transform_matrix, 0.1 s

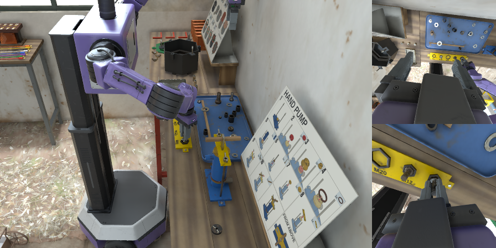R 353 -148 47, 1 0 -100, 65 -76 0, 14. L 542 151 434, 0 0 -100, 0 -100 0, 94. Base. Camera 339 -1198 931, 1 79 -62, 100 0 2
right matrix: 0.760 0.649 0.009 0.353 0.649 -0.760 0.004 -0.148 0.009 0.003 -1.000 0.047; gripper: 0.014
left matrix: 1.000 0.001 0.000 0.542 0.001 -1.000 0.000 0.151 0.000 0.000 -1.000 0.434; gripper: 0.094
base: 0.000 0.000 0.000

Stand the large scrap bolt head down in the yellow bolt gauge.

right matrix: 0.761 0.649 0.010 0.353 0.649 -0.761 0.004 -0.148 0.010 0.004 -1.000 0.043; gripper: 0.009
left matrix: 1.000 0.001 0.000 0.542 0.001 -1.000 -0.001 0.151 0.000 0.001 -1.000 0.434
